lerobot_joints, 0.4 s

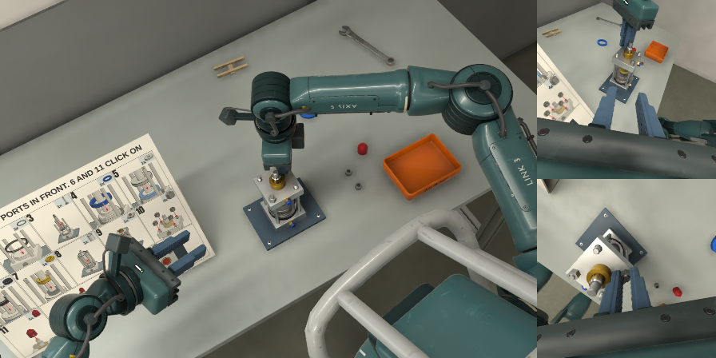R joints 102 14 -96 75 -78 90 1, 516 -36 153, 0 0 -100, 86 -51 0, 12. L joints 87 81 -81 121 -49 44 -45, 422 180 224, 30 -83 -47, -94 -34 0, 28. Torso joints 338. Base. Camera 43 138 1019, 46 -14 -88, -47 -88 -11
{"right_j1.pos": 102.3, "right_j2.pos": 14.4, "right_j3.pos": -96.3, "right_j4.pos": 75.2, "right_j5.pos": -77.8, "right_j6.pos": 89.7, "right_j7.pos": 0.9, "right_grip.pos": 11, "left_j1.pos": 86.5, "left_j2.pos": 80.6, "left_j3.pos": -80.5, "left_j4.pos": 121.2, "left_j5.pos": -48.8, "left_j6.pos": 44.0, "left_j7.pos": -44.6, "left_grip.pos": 26, "t1.pos": 338.3, "forward.pos": 0.0, "left.pos": 0.0, "turn_left.pos": 0.0}

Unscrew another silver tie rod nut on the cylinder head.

{"right_j1.pos": 100.3, "right_j2.pos": 14.3, "right_j3.pos": -93.1, "right_j4.pos": 74.9, "right_j5.pos": -80.3, "right_j6.pos": 91.8, "right_j7.pos": -51.5, "right_grip.pos": 0, "left_j1.pos": 86.5, "left_j2.pos": 80.7, "left_j3.pos": -80.5, "left_j4.pos": 121.2, "left_j5.pos": -48.8, "left_j6.pos": 44.0, "left_j7.pos": -44.8, "left_grip.pos": 26, "t1.pos": 338.4, "forward.pos": 0.0, "left.pos": 0.1, "turn_left.pos": 0.0}
